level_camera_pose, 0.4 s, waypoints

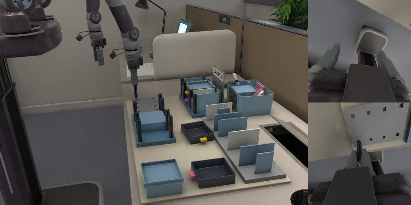R -114 418 1267, 1 100 0, 15 0 -99, 13. L -308 358 1463, 0 100 0, 36 0 -93, 94. Base. Camera 534, -2 39 92, 100 5 0
R471605567501600500515500401013 L423589616500600500536500407094 B500500500

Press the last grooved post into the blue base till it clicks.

R473600533500600500514500401000
